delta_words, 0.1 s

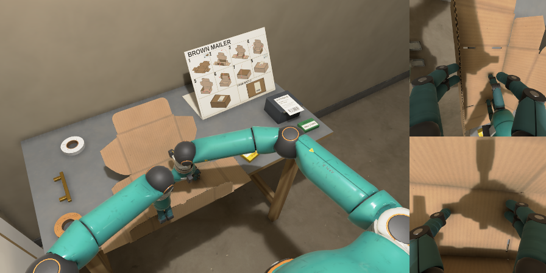R -77 910 607, -12 97 20, 79 -2 61, 100, tips 0 -59 145, 12 58 147, -12 58 146. L -138 843 484, -14 96 26, -47 -29 83, 67, tips 0 42 143, 12 -42 147, -12 -41 145. Base. Camera 930, 1 74 68, 100 -1 0

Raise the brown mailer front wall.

R right 1 down 17 near 1 tipaway 0 open 6t500495499i500500500m500502501 L left 29 up 15 near 14 tipaway 2 cw 3 tipright 6t500500499i500500499m500500498 B500500500
